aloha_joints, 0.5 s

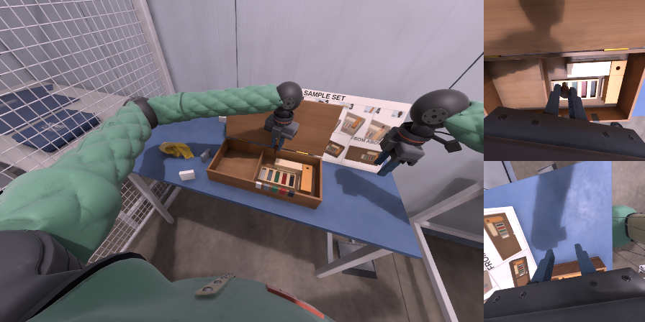R joints 75 74 -71 131 89 -96 153, 564 -365 179, 0 0 -100, -99 11 0, 40. L joints 77 28 -79 115 82 -99 63, 640 -28 141, 0 1 -100, -39 -92 -1, 16. Torso joints 681. Base. Head 12 48. Camera 140 12 589, 65 14 -74, 20 -98 0
[1.352, 0.487, -1.379, 2.008, 1.423, -1.734, 1.092, 0.15, 1.303, 1.297, -1.245, 2.290, 1.553, -1.670, 2.664, 0.36, 0.681, 0.000, 0.000, 0.000, 0.202, 0.830]

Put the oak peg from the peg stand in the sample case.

[1.345, 0.268, -1.389, 1.875, 1.387, -1.747, 1.391, 0.00, 1.305, 1.295, -1.244, 2.291, 1.554, -1.672, 2.667, 0.36, 0.681, 0.000, 0.000, 0.000, 0.202, 0.830]
